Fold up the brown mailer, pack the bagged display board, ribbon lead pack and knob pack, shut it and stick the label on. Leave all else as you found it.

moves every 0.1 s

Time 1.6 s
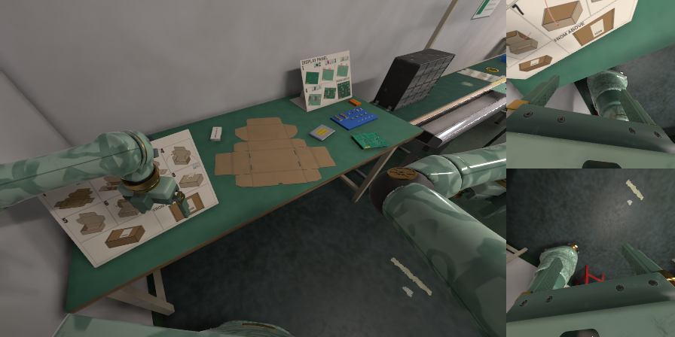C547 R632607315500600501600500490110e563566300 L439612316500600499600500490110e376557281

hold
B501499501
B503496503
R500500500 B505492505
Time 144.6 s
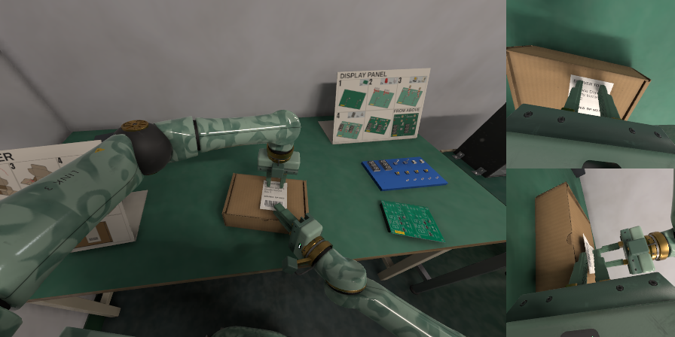C547 R514612321446512583501401515015e602603232 L515617344500600500599500486029e451552314

R500499487 L500505500
R502499477500500500509
R508497473498500500500
R515495474497500500517 L500504498
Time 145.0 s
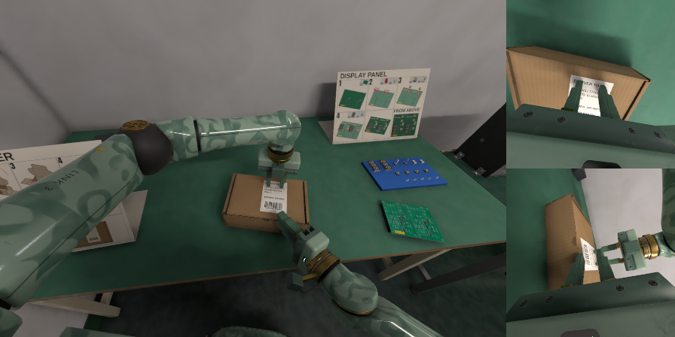C547 R516610312445513583501401516036e604602225 L515617344500600500599500486030e451552314

R527490479495500501500 L499497491
R538487482493500501509 L497491483
R543483487492500501500 L496492477
R545483491492500501500 L496500476
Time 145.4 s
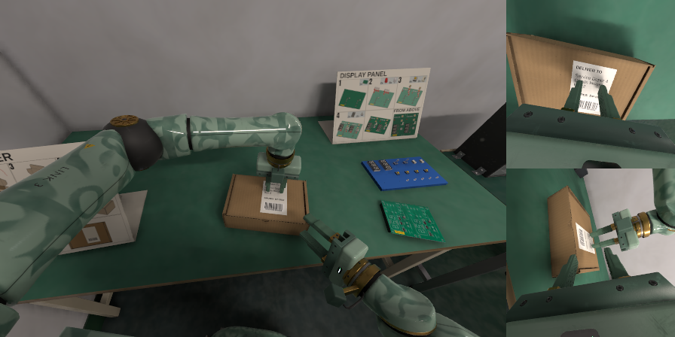C547 R532605305446521581502404527050e619588219 L514615337500600500599500486030e447550314

R548484496493500501500 L498508484
R547486500493500501500e532439495 L499511491
R539489501494500501500e523447497 L499504493
R530491500496500501500e515458496 L498497490
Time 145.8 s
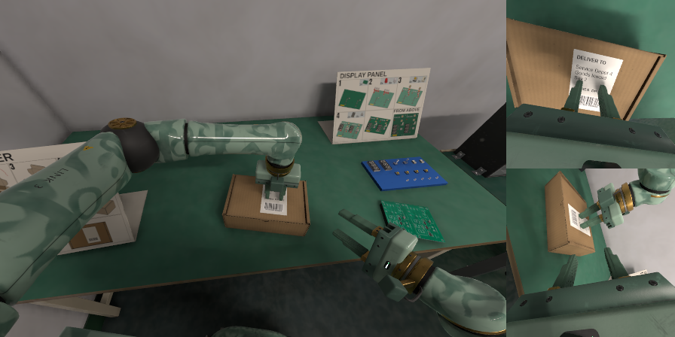C547 R550600305445528579503407536050e632564217 L514617332500600500599500486030e445551314

R526493500497500500500e511462498 L498493489
R522494500497500500500e508466501 L498492489
R513496500e504479502 L498497484
L497504480
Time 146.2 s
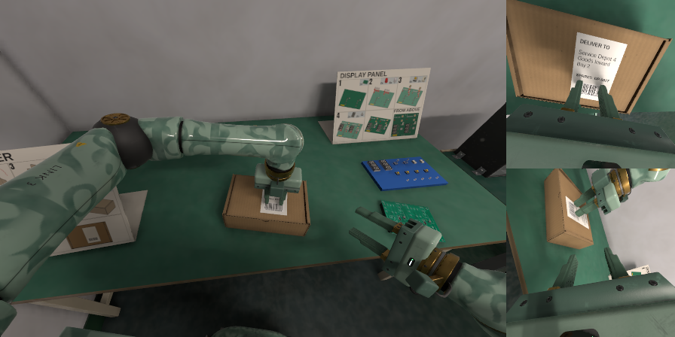C547 R558598305445531578504408539050e636551216 L513615326500600500599500486030e443549315

L498508485
R500500500500500500500 L499511492
L500508497
hold
hold
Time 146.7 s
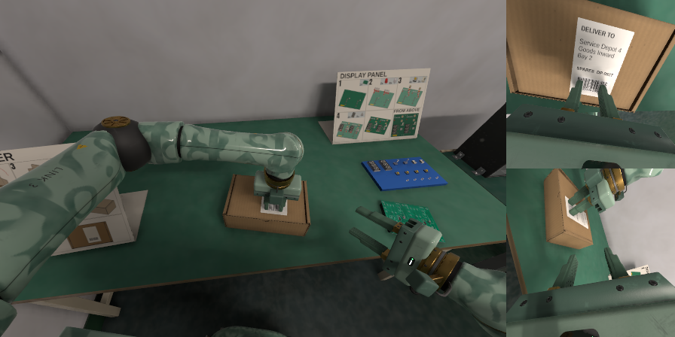C547 R558598305445531578504408539050e636551217 L513617324500600500599500486030e442551315

L499492499
L496479499499500500506
L487471502
L475474504500500500508
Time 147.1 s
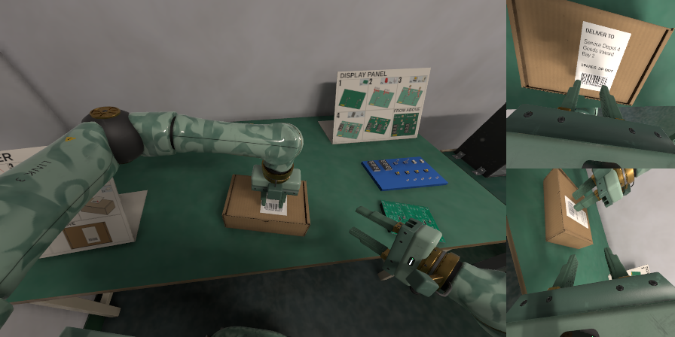C547 R558598305445530578504408539050e635551217 L510610324500600500599500486036e439546315

L463478507
L456480509500500500509
L453481509e456491494
L452482509499500501509
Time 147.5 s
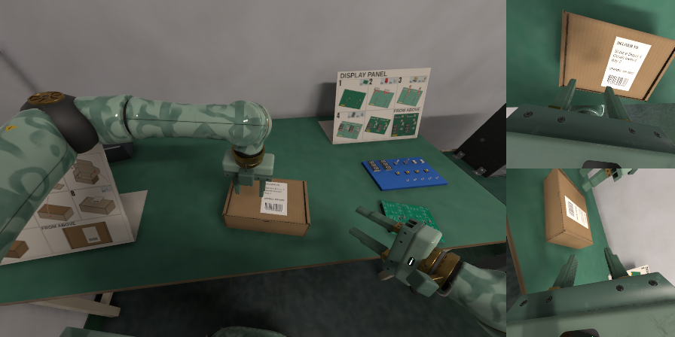C547 R558598305445530578504408539050e636551217 L493601327500600501599500486053e422540314

L452482509
L451481509500500501508
L452482509
L455484508
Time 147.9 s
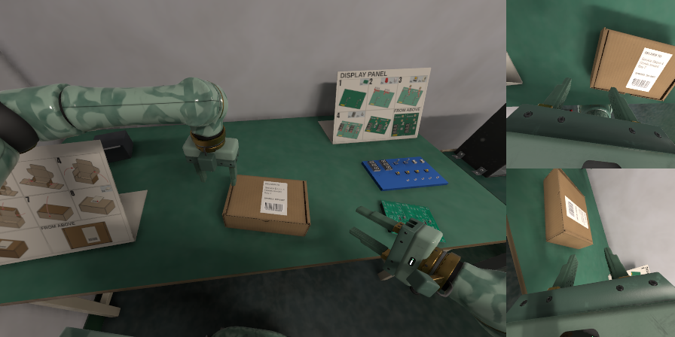C547 R558598305445531578504408539050e636550217 L475595330500600500599500487070e404536308

L472489506
L489495502
hold
L500500500
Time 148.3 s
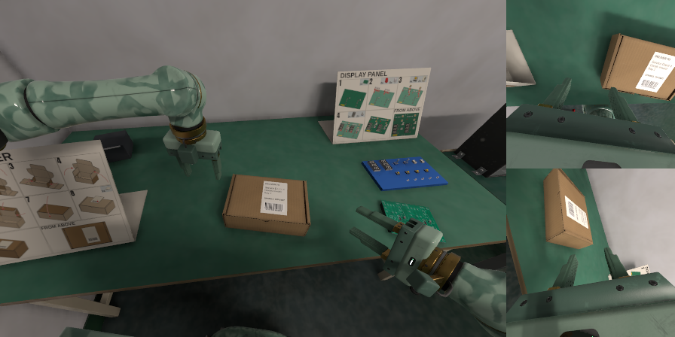C547 R558598305445531578504408539050e636550217 L466591332500600500599500486070e399534305

hold
hold
hold
hold
